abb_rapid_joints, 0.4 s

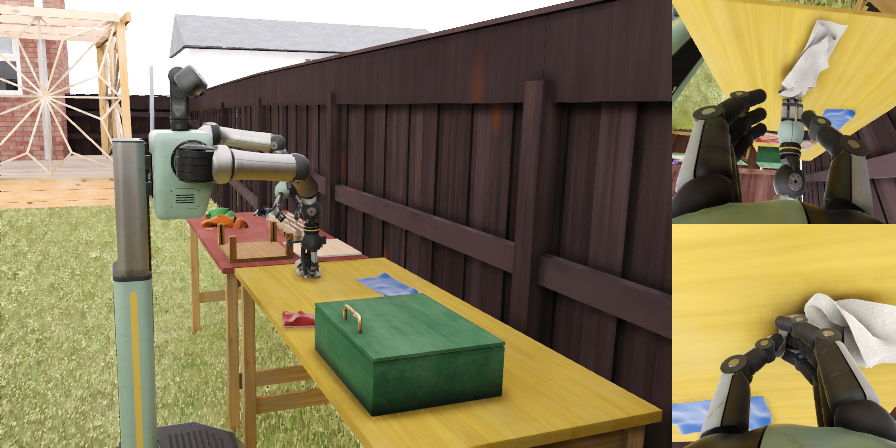R joints 87 -13 -115 59 -67 9 75, 535 109 32, 1 0 -100, 0 100 0, 0, tips 0 -9 146, 23 -1 145, 0 9 149, -23 2 146. L joints 115 66 -119 103 -66 29 -49, 502 311 209, 0 -44 -90, 100 0 -1, 40, tips 0 30 145, 23 -28 147, 0 -28 147, -23 -28 147. Torso joints 777. Base. Camera -150 -2111 634, 33 93 -18, 94 -33 1
T_ROB_R: MoveAbsJ [87.3,-13.1,-114.7,59.4,-67.3,8.9,75.2], vmax, fine, tool0;
T_ROB_R: g_MoveTo 0.2;
T_ROB_R: Set_thumb [0.0,-9.1,145.8];
T_ROB_R: Set_index [23.0,-0.6,145.3];
T_ROB_R: Set_middle [0.0,8.8,148.5];
T_ROB_R: Set_ring [-23.0,1.7,145.6];
T_ROB_L: MoveAbsJ [115.5,66.4,-119.2,103.2,-65.7,29.1,-49.4], vmax, fine, tool0;
T_ROB_L: g_MoveTo 40.2;
T_ROB_L: Set_thumb [0.0,29.7,145.2];
T_ROB_L: Set_index [23.0,-28.3,146.6];
T_ROB_L: Set_middle [0.0,-28.3,146.7];
T_ROB_L: Set_ring [-23.0,-28.2,146.9];
Set_torso [776.8];
Set_base [0.0,0.0,0.0];

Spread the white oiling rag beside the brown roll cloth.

T_ROB_R: MoveAbsJ [89.1,-12.4,-113.2,61.2,-68.8,9.2,75.8], vmax, fine, tool0;
T_ROB_R: g_MoveTo 0.0;
T_ROB_R: Set_thumb [0.0,0.0,142.1];
T_ROB_R: Set_index [23.0,-0.6,145.8];
T_ROB_R: Set_middle [0.0,-0.1,145.4];
T_ROB_R: Set_ring [-23.0,0.6,145.4];
T_ROB_L: MoveAbsJ [114.4,67.1,-118.9,103.4,-64.4,30.0,-49.4], vmax, fine, tool0;
T_ROB_L: g_MoveTo 40.0;
T_ROB_L: Set_thumb [0.0,29.4,145.2];
T_ROB_L: Set_index [23.0,-28.4,146.6];
T_ROB_L: Set_middle [0.0,-28.3,146.6];
T_ROB_L: Set_ring [-23.0,-28.3,146.9];
